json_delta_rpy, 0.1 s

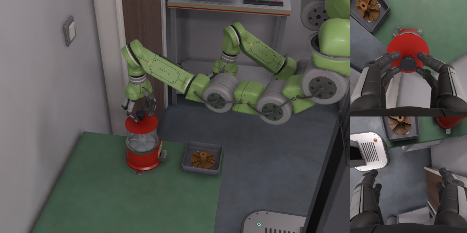R 392 -171 193, 18 14 -97, 98 -14 16, 126, tips 18 -74 147, 18 74 147, -18 74 147, -18 -74 147. L 649 46 228, 0 0 -100, 71 71 0, 33, tips 19 25 146, 18 -25 147, -18 -25 147, -18 25 147. Base. Camera 289 1171 1212, 15 -75 -65, -98 -19 -1

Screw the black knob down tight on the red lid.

{"left": {"position": {"x": -0.1, "y": -0.1, "z": -0.4}, "rotation": {"roll": 0.0, "pitch": 0.0, "yaw": 12.4}, "grip": 0.26}}
